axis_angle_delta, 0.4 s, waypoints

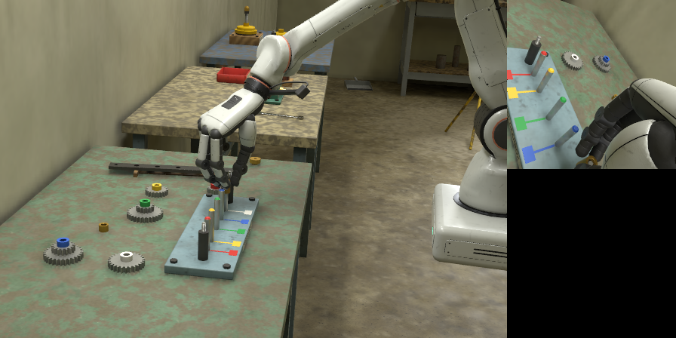R 633 154 94, 0 0 -100, 70 71 0, 9, tips 22 49 176, 33 76 176, 9 82 178, -14 61 80, -31 60 72. Base. Camera 272 1616 628, 19 -93 -32, -97 -22 5

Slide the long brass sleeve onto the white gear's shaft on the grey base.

position: 0.0 -0.1 -1.1; rotation: -0.78 -0.60 -0.17 0.1; gripper: 0.0; thumb: -0.1 0.9 -0.3; index: 0.0 -0.1 0.0; middle: -0.1 -0.8 -0.3; ring: 0.0 0.0 0.1; little: 0.0 0.0 0.1
base: 0.0 0.0 0.0
